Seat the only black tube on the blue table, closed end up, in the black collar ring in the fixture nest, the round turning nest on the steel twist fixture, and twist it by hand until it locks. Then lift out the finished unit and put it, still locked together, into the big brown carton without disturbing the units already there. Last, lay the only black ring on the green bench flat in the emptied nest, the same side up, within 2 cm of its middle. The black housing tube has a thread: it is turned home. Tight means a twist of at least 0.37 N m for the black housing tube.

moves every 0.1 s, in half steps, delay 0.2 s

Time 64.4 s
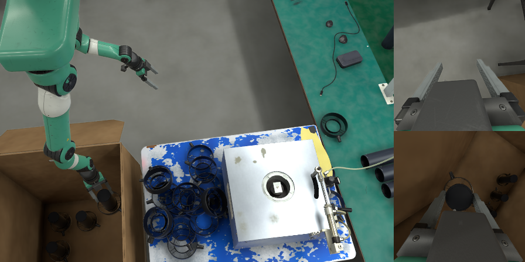C564 R395924373516595473415500448061e380805380 L451897513548588502505500400080e370811509

hold
hold
hold
hold
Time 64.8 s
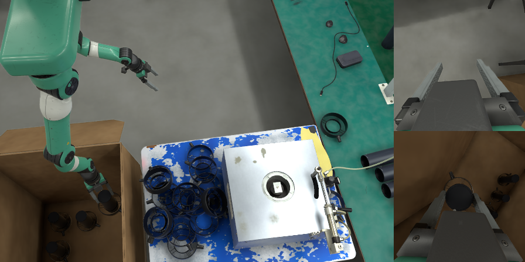C564 R395926373516595473415500447061e379807380 L451899513548588502505500400080e370812509

R500504500 L500504500
R500512500e502512499 L500512500e500512500
R500522500e501522497 L500522500e500524500
R500534500e498534494 L500534500e498536501
R499542498e498542497 L499544498e498544501
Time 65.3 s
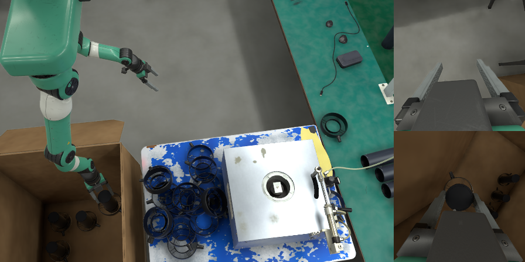C564 R395927373516595473415500447061e380807381 L451900513548588502505500400080e370813509

R499552498e501550502 L499552498e500550500
R500560500e506558510 L500560500e504554500
R500566500e509562518 L500566500e507554500
R500562500e507560512 L500562500e504554500
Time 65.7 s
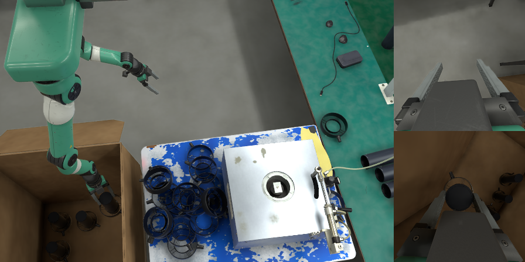C564 R395936373516595473415500448061e380817381 L451910513548588502505500400080e370822509

R500556500e502554503 L500556500e502554499
R498552501e499552498 L500552500e500554500
R499552498e499552498 L500552500e500554500
R500554500e500554500 L500554500e500554500
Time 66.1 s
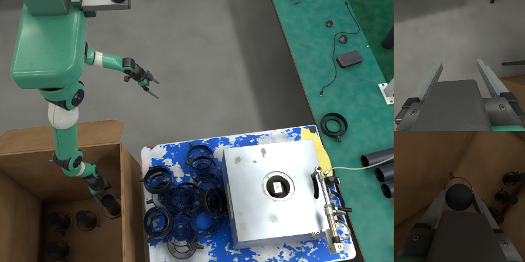C564 R395945373516595473415500447061e381825383 L451919513548588502505500400080e371829509

R500556500e503554501 L500556500e500554500
R500554500e501552497 L500554500e500554500
R500554500e499554498 L500554500e500554500
R500554500e500554500 L500556500e500554500
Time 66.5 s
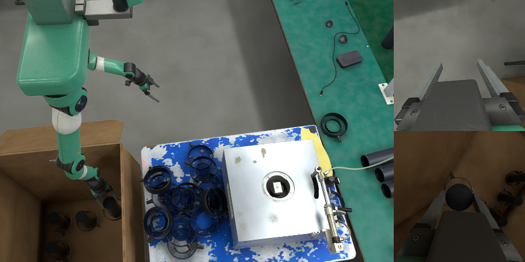C564 R395956373516595473415500447061e381836383 L451929513548588502505500400080e371841509

R500554500e499552498 L500554500e500554500
R500554500e500554500 L500554500e500554500
R500552500e500552496 L500552500e500554500
R499554498e499552498 L500554500e500554500
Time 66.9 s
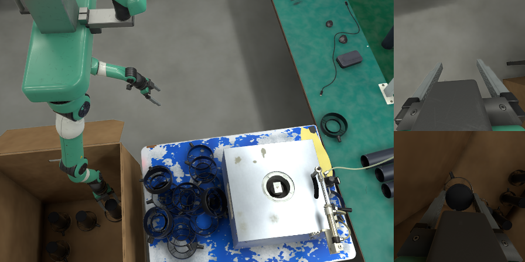C564 R395964373516595473415500447061e381843383 L451937513548588502505500400080e371848509

R500554500e499554498 L500554500e500554500
R500556500e500554500 L500556500e500554500
R500554500e499554498 L500554500e500554500
R500552500e500552496 L500554500e500554500
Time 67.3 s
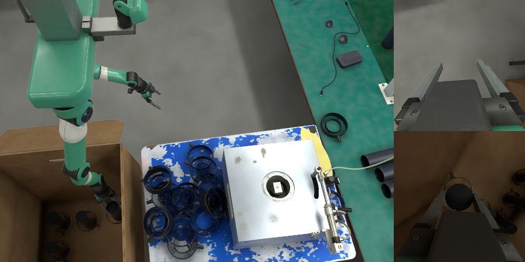C564 R395973373516595473415500447061e381853383 L451947513548588502505500400080e371857509

R500554500e499552498 L500554500e500554500
R500554500e499554498 L499554498e500554500
R500556500e500554500 L500556500e500554500
R500554500e499554498 L500554500e500554500
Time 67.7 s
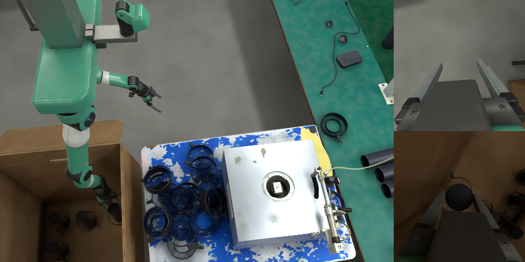C564 R395983373516595473415500447061e381862382 L451956513548588502505500400080e371866509

R499554498e499552498 L500554500e500554500
R500552500e498552494 L500552500e500554500
R500546500e494548487 L500548500e496554500
R500538500e491540482 L500538500e493548500
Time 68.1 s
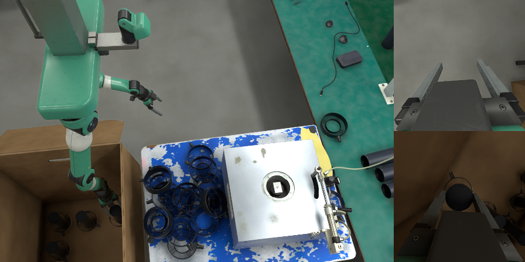C564 R395993373516595473415500447061e381874382 L451966513548588502505500400080e371878509

R500528500e493530485 L500528500e496536500
R500518500e496518493 L499518498e498522501
hold
hold
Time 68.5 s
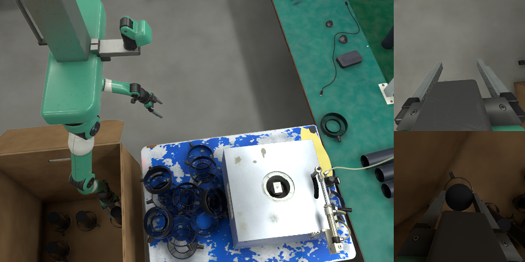C564 R395998373516595473415500447061e379880380 L451972513548588502505500400080e370885509

hold
R498504504503500501500
R494508506504500502500
R491516513508500505500
R488522519510500505500
